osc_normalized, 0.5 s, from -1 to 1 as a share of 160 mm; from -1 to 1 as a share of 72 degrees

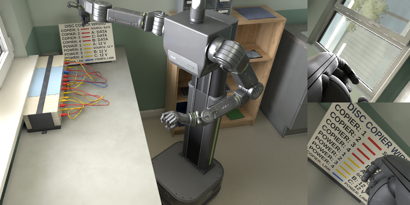R 224 -764 1092, 18 32 -93, -45 -81 -37, 29, tips 13 11 91, 13 68 91, 5 37 63, -8 34 56, -18 33 50. L 339 108 933, 83 -27 -49, -37 40 -84, 13, tips 14 -21 90, 14 -57 92, 5 -36 62, -8 -34 56, -18 -33 50. Base. Camera 982 767 1783, -52 -59 -62, -75 66 1

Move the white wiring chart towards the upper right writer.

[-0.001, -0.020, -0.014, 0.001, -0.001, 0.000, 0.29, 0.000, 0.000, 0.000, 0.000, 0.000, 0.000, 0.000, 0.000, 0.000, 0.000, 0.000, 0.000, 0.000, 0.000, 0.000, -0.003, -0.016, 0.003, 0.002, -0.001, 0.000, 0.68, 0.000, 0.000, 0.000, 0.000, 0.000, 0.000, 0.000, 0.000, 0.000, 0.000, 0.000, 0.000, 0.000, 0.000, 0.000, -0.401, -0.710, -0.001]
